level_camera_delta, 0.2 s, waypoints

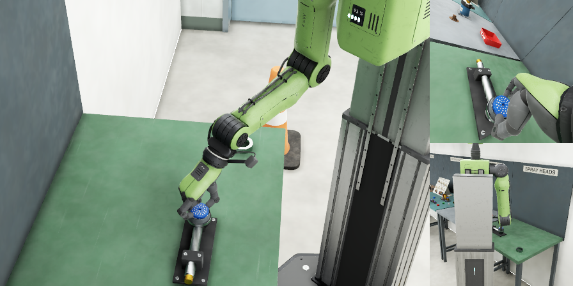R -34 1146 1076, 0 100 0, -79 0 -62, 25, tips 16 19 107, 17 74 107, 6 45 65, -10 42 57. Camera 1207, 0 65 76, 100 0 0

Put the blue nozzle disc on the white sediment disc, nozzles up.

R500501500500500500496t501502500i500498500m500500500r500500500
